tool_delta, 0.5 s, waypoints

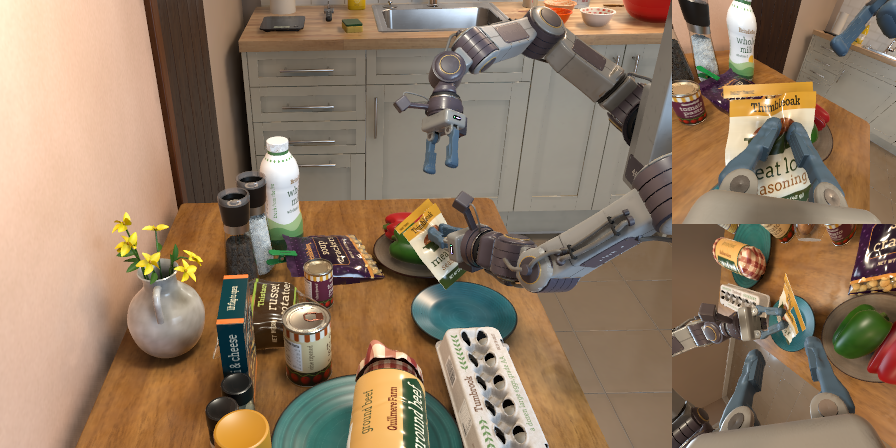R 181 483 1049, -11 74 -66, -53 52 67, 45. L 173 577 958, -50 24 83, 86 0 51, 8. Base. Camera 725, -1 50 87, 100 2 0

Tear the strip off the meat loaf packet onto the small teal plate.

R502527534520502510500 L500500500500500500501 B500500500
